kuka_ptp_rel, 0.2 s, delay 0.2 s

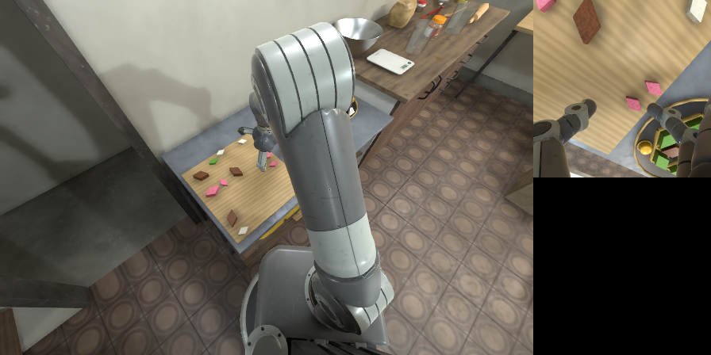R joints -41 30 -22 110 2 48 10, 542 199 94, 4 -1 -100, 98 -20 4, 75, tips 0 -50 176, 30 122 160, 0 48 178, -30 124 157. Torso joints 728. Camera 9 162 783, 53 4 -84, 7 -100 0

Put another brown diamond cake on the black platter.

PTP_REL {A1 -4.69, A2 -3.58, A3 1.54, A4 5.50, A5 -1.29, A6 -2.58, A7 2.62}
